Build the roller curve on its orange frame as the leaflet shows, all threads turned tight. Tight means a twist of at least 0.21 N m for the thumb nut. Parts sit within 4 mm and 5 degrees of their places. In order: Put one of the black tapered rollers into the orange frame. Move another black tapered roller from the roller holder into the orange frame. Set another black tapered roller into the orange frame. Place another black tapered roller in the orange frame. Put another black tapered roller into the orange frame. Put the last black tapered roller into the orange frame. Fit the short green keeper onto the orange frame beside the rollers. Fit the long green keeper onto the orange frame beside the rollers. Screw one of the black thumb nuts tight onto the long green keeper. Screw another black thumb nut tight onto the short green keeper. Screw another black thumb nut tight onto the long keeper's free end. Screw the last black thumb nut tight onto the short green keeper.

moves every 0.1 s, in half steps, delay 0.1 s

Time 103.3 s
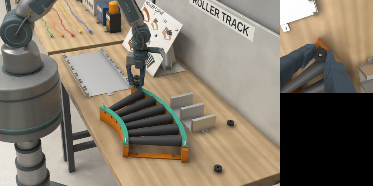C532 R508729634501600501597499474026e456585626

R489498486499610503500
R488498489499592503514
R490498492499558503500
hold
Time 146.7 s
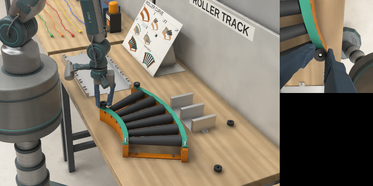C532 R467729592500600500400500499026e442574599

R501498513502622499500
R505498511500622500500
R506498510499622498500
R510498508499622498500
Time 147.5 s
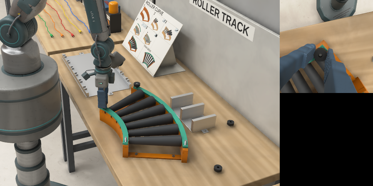C532 R471729595500600501518499598026e443574601

R509498492497622499500
R507498489497622499500
R505498485498620501500
R502498485498620501500
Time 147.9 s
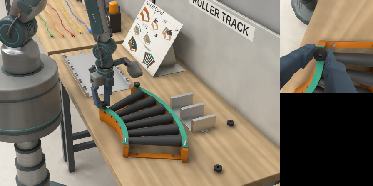C532 R473729594500600501587499549026e444575600

R499498484498620501500
R497498483498620501500
R492498484499620503500
R489498486499620503500
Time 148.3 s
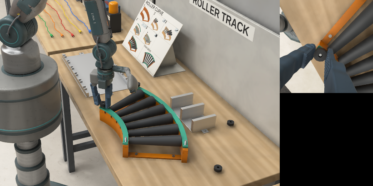C532 R474729591501600501593499464026e444575599

R487498487499620503500
R485498491499618503500
R484498493499608503500
R485498495499592503514
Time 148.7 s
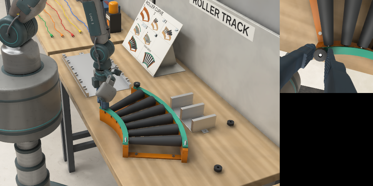C532 R472729589501600500533499406026e443575597

R489498497501554502500
R492498498501520502500
hold
hold
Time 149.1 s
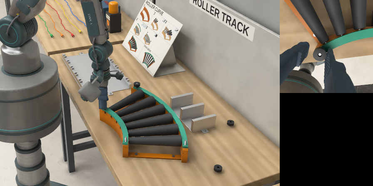C532 R470730588501600500499500400040e443575597

R498498501
hold
hold
R500496496500480500500
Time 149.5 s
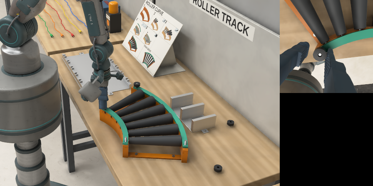C532 R470730588500600500500500400040e443575597

R505494492500456500500
R510496496500424500500
R514498503500398500500
R514498510500382500500
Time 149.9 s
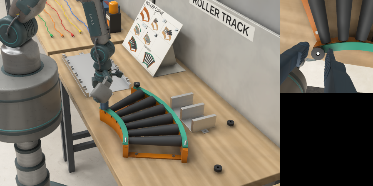C532 R472729587500600500539500408040e443575596

R511496514500380500500
R506496517502380499500
R504498518502380499500
R500498519501380497500
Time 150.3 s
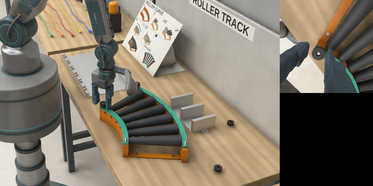C532 R474729590499600500595501470040e444575599

R497498518501380497500
R492496517502382499500
R487498517500382500500
R484498515500380500500
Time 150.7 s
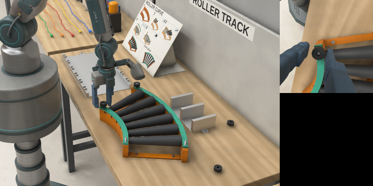C532 R474729594500600500585500553040e444575601

R481498512503380501500
R481496507503380501500
R478498502500380500500
R478498499500380500500
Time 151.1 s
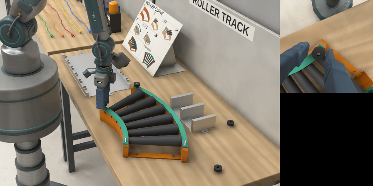C532 R471729596500600500513500599040e444574602

R479498497500382500500
R480498491501382502500
R483498487501380502500
R486498485500380500500
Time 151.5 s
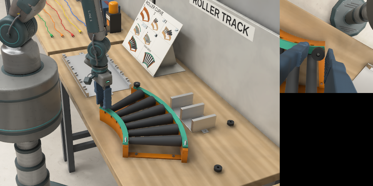C532 R467729595500600500433500575040e442574601

R489498483500380500500
R493498481500380500500
R497498481500380500500
R501498483500380500500
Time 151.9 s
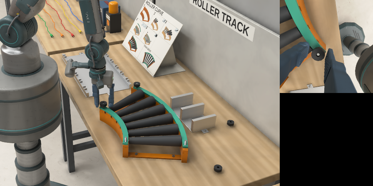C532 R466729591500600500400500497040e442574599

R505498485500386500500
R507498493500416500500
R507500500499450498460
R504500502499478498500
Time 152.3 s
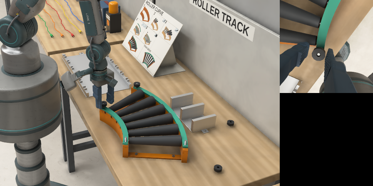C532 R467729589500600501425500433040e442574597

hold
hold
hold
hold
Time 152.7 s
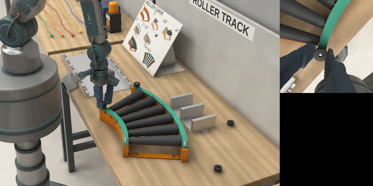C532 R468730589500600500430500429026e442574597

R494496501500538500500
R492496505500576500500
R492498510500604500500
R493498511500616500500
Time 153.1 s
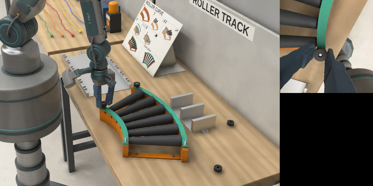C532 R467730590500600500410500457026e442574598

R494498513500622500500
R499498513500624500500
R501498513500624500500
R505498511502624499500
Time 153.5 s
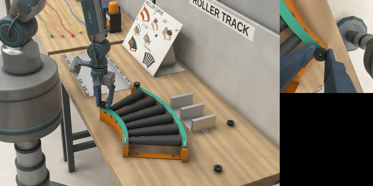C532 R467730593500600499409500541026e443574599

R506498510501622497500
R509498506499622498500
R509498504499622498500
R510498501499622498500
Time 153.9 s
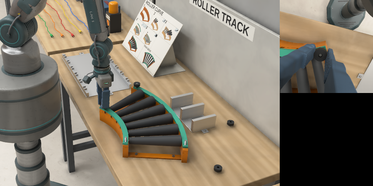C532 R469730595499600500474500597026e443574601

R511498498499622498500
R510498494499622498500
R509498492497620499500
R507498489498620501500
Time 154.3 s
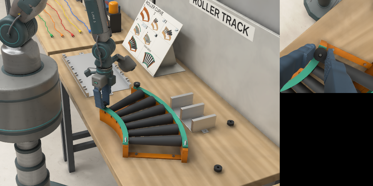C532 R472730595500600501558499581026e444575601

R504498488498622501500
R502498485498622501500
R499498484498620501500
R495498484498620501500
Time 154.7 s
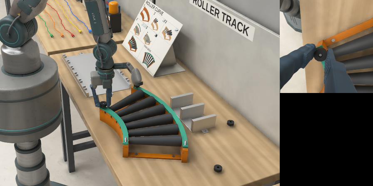C532 R474730592501600501600499507026e444575599

R493498485499620503500
R489498486499620503500
R487498487499620503500
R485498491499618503500
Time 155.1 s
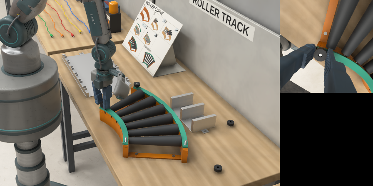C532 R473730589501600501569500428026e444575598

R484498493499608503500
R485498495499592503514
R489498497499556503500
hold
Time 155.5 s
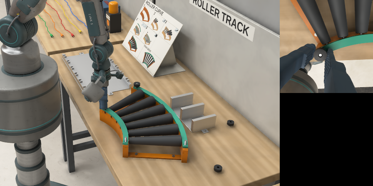C532 R471730588501600500503500400027e443575597

hold
hold
hold
R502496496500480500500
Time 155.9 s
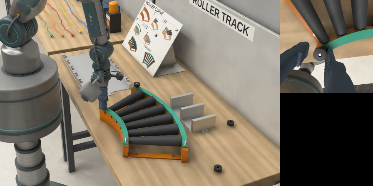C532 R470730588500600500500500400040e443575597

R505494492500456500500
R510496496502424499500
R512496504502398499500
R514498510500382500500
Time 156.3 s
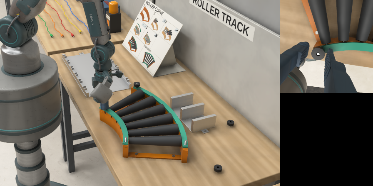C532 R472730587500600500539500408040e443575596

R511498514499380498500
R508498516501380497500
R503496517502380499500
R499496517500380500500
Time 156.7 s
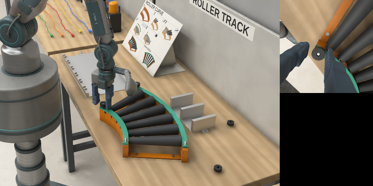C532 R475729590500600500595500470040e444576598

R497498518502380499500
R493498519502380499500
R487498517502382499500
R484498515502382499500
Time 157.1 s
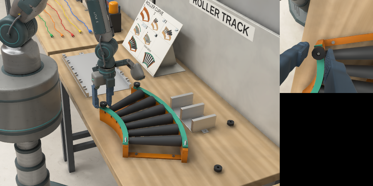C532 R474729594500600500584500554040e445575601

R481498512500380500500
R481496507500380500500
R479496504500380500500
R477498498503380501500
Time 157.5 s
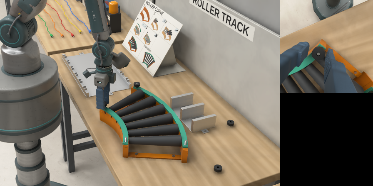C532 R471729596500600499513500599040e444574602

R478498495501380502500
R480498491500382500500
R484498489500380500500
R486498485500380500500
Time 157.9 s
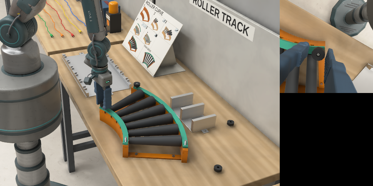C532 R467729595501600500433500575040e443574601

R489498483500380500500
R493498481500380500500
R496498482500380500500
R501498483500380500500
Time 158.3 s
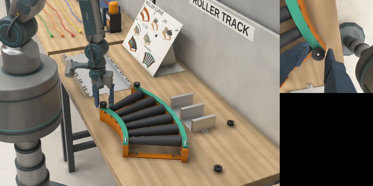C532 R466729591501600500400501497040e442574599

R505498485498386501500
R508498490498416501500
R507500500500452500460
R504500502499480498500
